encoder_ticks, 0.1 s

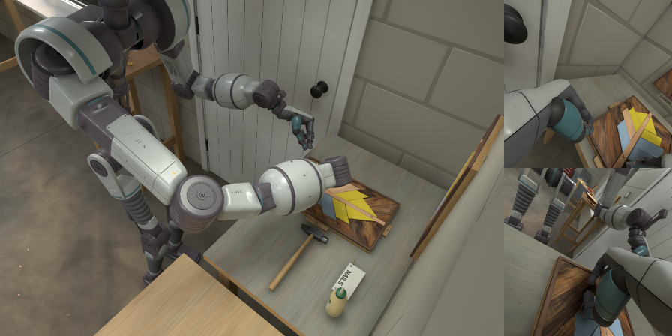R joints 75 14 -85 70 113 -77 -105, 604 132 882, 1 20 -98, -86 50 10, 7, tips 24 39 133, 26 78 135, 9 54 93. L joints -5 25 4 127 16 -59 91, 561 293 931, 55 -60 -58, -59 -77 23, 0, tips 20 -47 152, 27 -63 155, 9 -54 88. Torso joints 557. Base. Camera 787 -750 1897, -27 63 -73, 90 43 3
2904,2211,1077,2843,3329,1167,850,7,24,39,133,26,78,135,9,54,93,1992,2337,2095,3497,2235,1376,3081,0,20,-47,152,27,-63,155,9,-54,88,557,0,0,2048

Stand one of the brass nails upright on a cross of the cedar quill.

2902,2209,1077,2839,3328,1167,846,7,24,39,133,26,77,135,9,54,93,1993,2337,2095,3496,2235,1376,3080,0,21,-50,151,26,-67,155,9,-54,89,557,0,0,2048
